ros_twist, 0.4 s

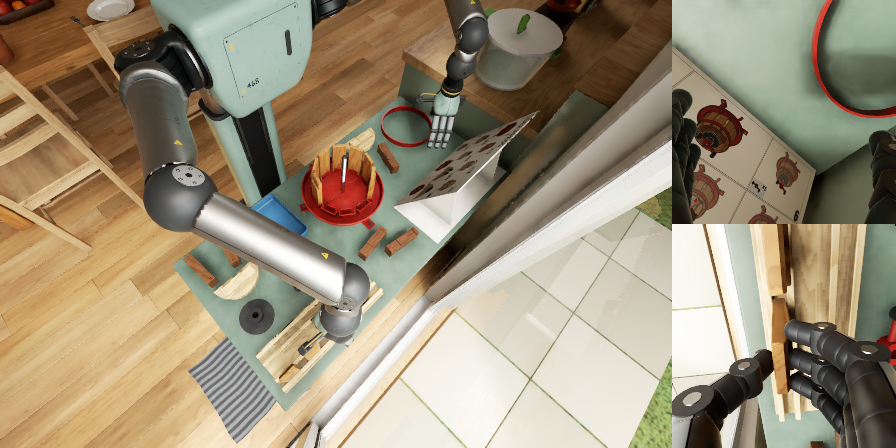R 646 -279 121, -6 0 -100, -100 1 6, 7, tips 0 -15 145, 23 10 147, 0 10 146, -23 10 147. L 425 421 135, 0 1 -100, -67 74 0, 126, tips 0 76 145, 23 -74 147, 0 -74 147, -23 -74 147. Base. Camera 722 -365 912, -31 33 -89, 70 71 2

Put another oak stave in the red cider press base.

right_twist: {linear: {x: -0.071, y: 0.070, z: 0.108}, angular: {x: 0.00, y: 0.00, z: 0.53}}
right_gripper: {position: 0.000}
right_thumb: {thumb_x: 0.000, thumb_y: 0.000, thumb_z: 0.000}
right_index: {index_x: 0.000, index_y: 0.000, index_z: 0.000}
right_middle: {middle_x: 0.000, middle_y: 0.000, middle_z: 0.000}
right_ring: {ring_x: 0.000, ring_y: 0.000, ring_z: 0.000}
left_twist: {linear: {x: 0.000, y: 0.000, z: 0.000}, angular: {x: 0.00, y: 0.00, z: 0.00}}
left_gripper: {position: 0.126}
left_thumb: {thumb_x: 0.000, thumb_y: 0.000, thumb_z: 0.000}
left_index: {index_x: 0.000, index_y: 0.000, index_z: 0.000}
left_middle: {middle_x: 0.000, middle_y: 0.000, middle_z: 0.000}
left_ring: {ring_x: 0.000, ring_y: 0.000, ring_z: 0.000}
cmd_vel: {linear: {x: 0.000, y: 0.000}, angular: {z: 0.000}}
